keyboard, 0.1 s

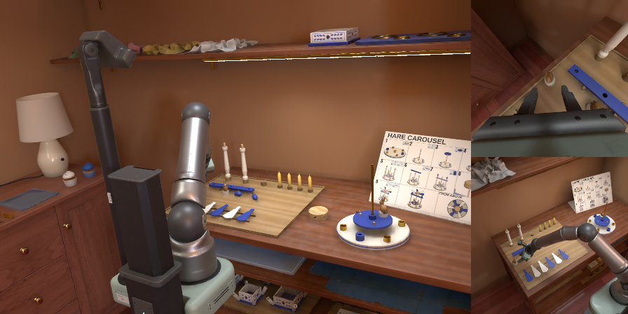R -237 721 1890, -20 78 59, 94 0 33, 48. Camera 1594, -3 32 95, 100 10 0

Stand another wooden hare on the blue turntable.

> a1 f3 w2
